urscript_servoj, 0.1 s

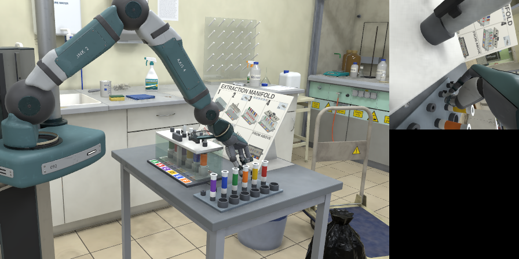R joints -47 41 106 -10 -37, 485 437 49, 39 -11 -91, 26 97 0, 3, tips 15 32 125, 16 56 127, 6 44 74. Torso joints 670. Base. Camera 827 -632 464, -43 87 -25, 89 45 3
servoj([-0.8122, 0.7212, 1.8472, -0.1795, -0.6394])
rq_move(248)
set_thumb([0.015, 0.032, 0.125])
set_index([0.016, 0.056, 0.127])
set_middle([0.006, 0.044, 0.074])
set_torso([0.670])
set_base([0.000, 0.000, 0.0000])

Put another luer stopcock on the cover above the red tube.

servoj([-0.8121, 0.7102, 1.8488, -0.1698, -0.6394])
rq_move(255)
set_thumb([0.016, 0.040, 0.122])
set_index([0.018, 0.046, 0.123])
set_middle([0.006, 0.044, 0.072])
set_base([0.000, 0.000, 0.0002])
